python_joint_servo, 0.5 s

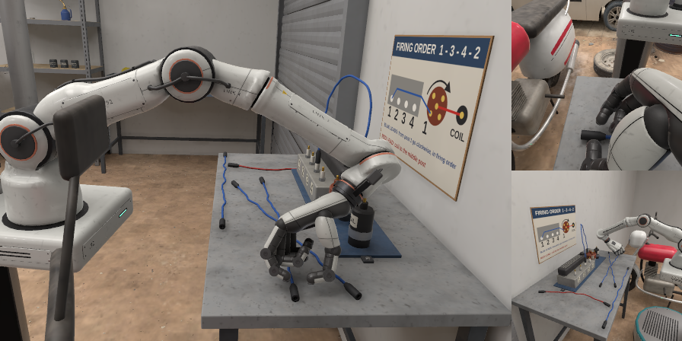R joints -3 61 58 -153 -130 69, 623 -103 23, -4 -52 -85, -100 9 -1, 14, tips 24 42 155, 25 92 156, 8 62 105, -14 57 94, -30 55 85. Torso joints 521. Base. Camera 582 -747 474, -7 94 -33, 99 9 4
arm.servo_j([-0.053, 1.058, 1.015, -2.665, -2.274, 1.207])
arm.gripper.move(0.014)
arm.move_thumb(0.024, 0.042, 0.155)
arm.move_index(0.025, 0.092, 0.156)
arm.move_middle(0.008, 0.062, 0.105)
arm.move_ring(-0.014, 0.057, 0.094)
arm.move_little(-0.030, 0.055, 0.085)
torso.move(0.521)
base.move(0.000, 0.000, 0.000)

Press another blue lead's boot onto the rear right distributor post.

arm.servo_j([-0.052, 1.046, 1.052, -2.689, -2.244, 1.184])
arm.move_index(0.025, 0.091, 0.156)
arm.move_ring(-0.014, 0.057, 0.093)
